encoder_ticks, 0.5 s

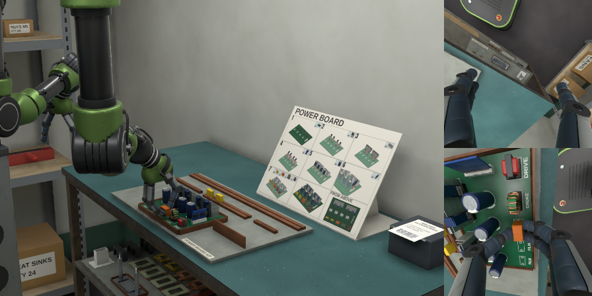R joints -49 -5 88 -47 -60 -107, 415 21 46, 17 -2 -98, -97 14 -18, 12, tips 0 -14 144, 12 15 146, -12 15 146. L joints 25 -12 120 -41 -100 -105, 324 412 175, 0 0 -100, -35 94 0, 126, tips 0 75 145, 12 -74 147, -12 -74 147. Torso joints 786. Base. Camera -493 -1193 654, 65 71 -28, 73 -68 0
1495,1993,3051,1508,1362,828,12,0,-14,144,12,15,146,-12,15,146,2332,1906,3410,1586,910,858,126,0,75,145,12,-74,147,-12,-74,147,786,0,0,2048

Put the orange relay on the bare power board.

1494,1995,3042,1504,1366,835,0,0,-11,144,12,9,145,-12,9,144,2332,1906,3409,1586,910,858,126,0,75,145,12,-74,147,-12,-74,147,786,0,0,2048
